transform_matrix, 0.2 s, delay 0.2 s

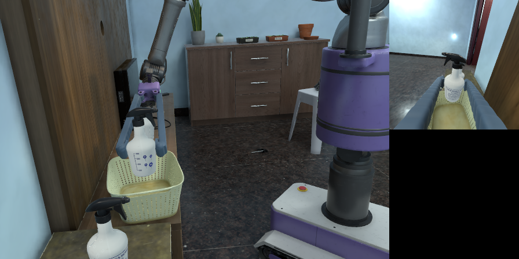R 414 719 205, -59 69 -41, 76 65 -1, 85. Camera -296 1274 565, 63 -71 -33, -76 -65 -5
matrix: -0.261 0.762 -0.593 0.414 0.319 0.647 0.692 0.719 0.911 -0.009 -0.412 0.205; gripper: 0.085

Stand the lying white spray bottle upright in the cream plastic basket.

matrix: -0.267 0.760 -0.592 0.405 0.306 0.650 0.696 0.729 0.914 0.005 -0.406 0.206; gripper: 0.082
